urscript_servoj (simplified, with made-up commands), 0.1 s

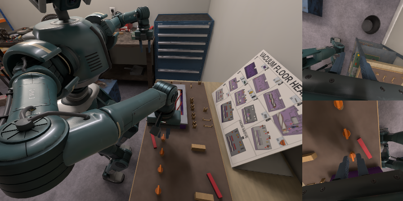R joints 100 51 -111 113 -89 75 -29, 419 -218 53, 0 0 -100, -100 2 0, 21. L joints 118 95 -100 140 -79 103 -45, 260 346 165, 0 1 -100, 100 0 0, 40. Torso joints 354. Base. Camera 430 -528 507, -13 74 -66, 99 14 -4
right: servoj([1.7441, 0.8952, -1.9434, 1.9648, -1.5613, 1.3128, -0.5053])
right: rq_move(206)
left: servoj([2.0529, 1.6664, -1.7496, 2.4361, -1.3715, 1.8053, -0.7794])
left: rq_move(163)
set_torso([0.354])
set_base([0.000, 0.000, 0.0000])

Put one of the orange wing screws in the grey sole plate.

right: servoj([1.7241, 0.8890, -1.9492, 1.9555, -1.5783, 1.2964, -0.5043])
right: rq_move(255)
